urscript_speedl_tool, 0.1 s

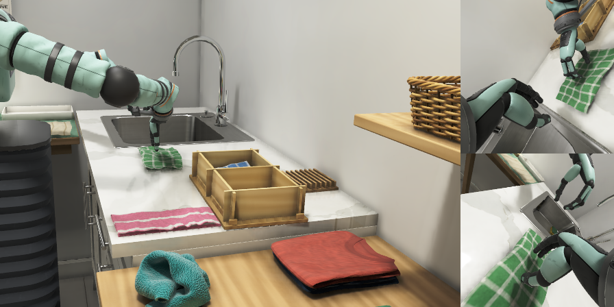R -217 397 1487, 0 100 0, -24 0 97, 44, tips 13 11 104, 18 67 105, 3 68 105. L -292 320 1629, 20 98 -2, -98 20 6, 24, tips 13 -21 105, 18 -57 105, 3 -58 105. Base. Camera 443, 1 27 96, 100 -3 0

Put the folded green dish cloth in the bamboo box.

speedl(in_tool([-0.001, 0.005, 0.033, 0.00, 0.00, 0.00]), a=5) # right
rq_move(116) # right
set_thumb([0.000, 0.000, 0.000]) # right
set_index([0.000, 0.000, 0.000]) # right
set_middle([0.000, 0.000, 0.000]) # right
speedl(in_tool([0.000, 0.000, 0.000, 0.00, 0.00, 0.00]), a=5) # left
rq_move(178) # left
set_thumb([0.000, 0.000, 0.000]) # left
set_index([0.000, 0.000, 0.000]) # left
set_middle([0.000, 0.000, 0.000]) # left
set_base([0.000, 0.000, 0.00])
